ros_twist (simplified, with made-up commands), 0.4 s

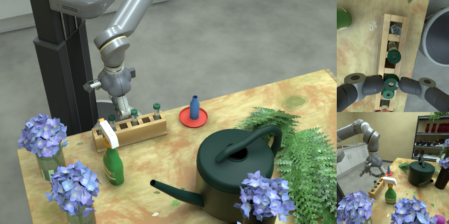R 444 -447 156, -3 4 -100, -77 64 5, 19, tips 0 -24 158, 30 116 164, 0 18 159, -30 108 169. Camera 1114 -1486 1378, -30 64 -71, 91 42 0

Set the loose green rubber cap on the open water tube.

twist: {linear: {x: -0.044, y: -0.042, z: -0.046}, angular: {x: 0.00, y: 0.01, z: 0.00}}
gripper: {position: 0.004}
thumb: {thumb_x: 0.000, thumb_y: 0.000, thumb_z: 0.000}
index: {index_x: 0.000, index_y: 0.000, index_z: 0.000}
middle: {middle_x: 0.000, middle_y: 0.000, middle_z: 0.000}
ring: {ring_x: 0.000, ring_y: 0.000, ring_z: 0.000}
